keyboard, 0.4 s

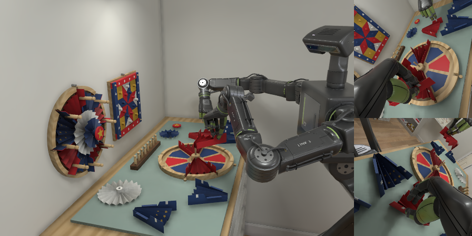R 156 578 1593, -1 100 0, 5 0 -100, 15, tips 15 31 124, 24 61 125, 7 62 126, -10 40 66, -22 39 59. L 148 473 1162, -1 100 0, 50 1 -87, 0, tips 15 -39 124, 23 -50 126, 7 -51 125, -10 -43 56, -22 -42 51. Base. Camera 1511, -1 32 95, 100 3 0

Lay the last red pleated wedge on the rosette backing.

L> d27 f34 w71 e30
